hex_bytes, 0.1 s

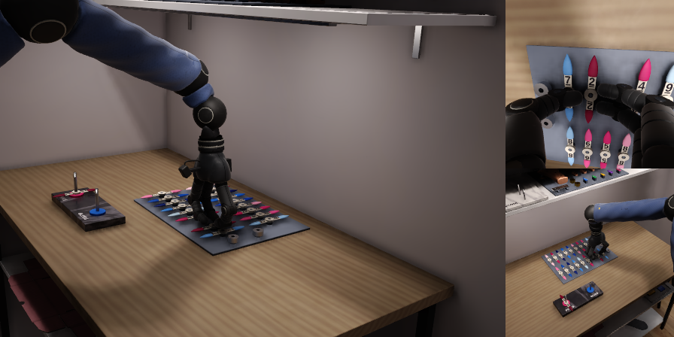R -73 514 1236, 6 99 -8, -57 10 81, 20, tips 0 -22 159, 15 21 160, -15 21 160. Base. Camera 534, 1 29 96, 100 -3 0

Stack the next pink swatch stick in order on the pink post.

7FF80180E800800800F20800800800800800800800800800800800800
